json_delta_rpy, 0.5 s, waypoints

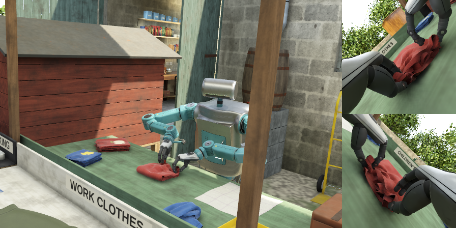R 518 -74 35, 38 19 -90, 81 40 43, 27, tips 15 26 124, 21 68 125, 4 68 125. L 528 56 18, 39 -18 -90, -81 39 -43, 4, tips 17 -40 122, 21 -59 125, 4 -60 124. Base. Camera 1831 1317 718, -68 -70 -20, -72 69 6

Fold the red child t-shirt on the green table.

{"right": {"position": {"x": -4.3, "y": -2.1, "z": -4.1}, "rotation": {"roll": -0.9, "pitch": 2.0, "yaw": -0.1}, "grip": 0.44, "thumb": {"thumb_x": 0.0, "thumb_y": -8.0, "thumb_z": 0.0}, "index": {"index_x": 0.0, "index_y": 7.6, "index_z": 0.0}, "middle": {"middle_x": 0.0, "middle_y": 7.1, "middle_z": 0.0}}, "left": {"position": {"x": -0.1, "y": 0.6, "z": -3.5}, "rotation": {"roll": 0.2, "pitch": 0.4, "yaw": 0.1}, "grip": 0.00, "thumb": {"thumb_x": 0.9, "thumb_y": -20.2, "thumb_z": -9.1}, "index": {"index_x": -0.9, "index_y": 16.4, "index_z": -6.3}, "middle": {"middle_x": 0.4, "middle_y": 7.0, "middle_z": -3.4}}, "base": {"forward": 0.1, "left": 0.0, "turn_left": 0.0}}
